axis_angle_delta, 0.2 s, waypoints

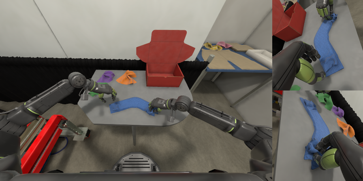R 419 -121 795, 8 11 -99, 54 83 14, 1, tips 17 45 120, 21 62 125, 3 61 124, -12 59 122, -28 60 109. L 452 176 879, 0 0 -100, -37 93 0, 40, tips 15 -19 124, 21 -75 125, 4 -74 125, -13 -75 122, -28 -77 109. Base. Head 0 48. Camera 100 0 1361, 67 0 -74, 0 -100 0

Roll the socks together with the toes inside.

right position: 0.1 0.0 -0.4; rotation: 0.99 0.13 0.00 0.5; gripper: 0.0; thumb: 0.4 2.6 -1.5; index: -0.1 -2.3 -0.9; middle: 0.1 -1.0 -0.4; ring: 0.0 -0.3 -0.1; little: 0.0 -0.1 0.0
left position: 0.0 0.0 0.0; gripper: 4.0; thumb: 0.0 0.0 0.0; index: 0.0 0.0 0.0; middle: 0.0 0.0 0.0; little: 0.0 -0.1 0.0
base: 0.0 0.0 0.0
